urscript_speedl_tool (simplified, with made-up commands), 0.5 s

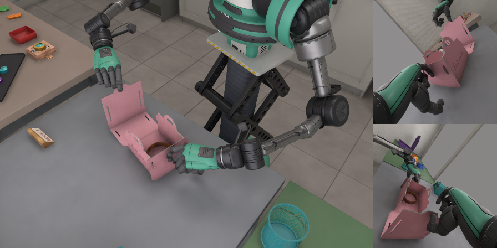R -206 608 700, 14 90 -41, 30 -43 -85, 18, tips 18 26 105, 17 73 108, 6 44 74, -10 41 66, -22 40 59. L -14 724 504, -46 88 9, 87 47 -17, 42, tips 15 -8 118, 17 -87 118, 6 -44 74, -10 -40 66, -22 -39 60. Base. Camera 762, 0 73 68, 100 0 0

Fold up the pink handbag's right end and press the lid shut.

right: speedl(in_tool([0.004, 0.014, -0.001, -0.02, 0.00, 0.00]), a=5)
right: rq_move(195)
right: set_thumb([-0.003, -0.007, 0.001])
right: set_index([0.000, 0.000, 0.000])
right: set_middle([0.000, 0.000, 0.000])
right: set_ring([0.000, 0.000, 0.000])
right: set_little([0.000, 0.000, 0.000])
left: speedl(in_tool([0.000, 0.000, 0.000, 0.00, 0.00, 0.00]), a=5)
left: rq_move(143)
left: set_thumb([0.000, 0.000, 0.000])
left: set_index([-0.003, 0.001, -0.001])
left: set_middle([0.000, 0.000, 0.000])
left: set_ring([0.000, 0.000, 0.000])
left: set_little([0.000, 0.000, 0.000])
set_base([0.000, 0.000, 0.000])
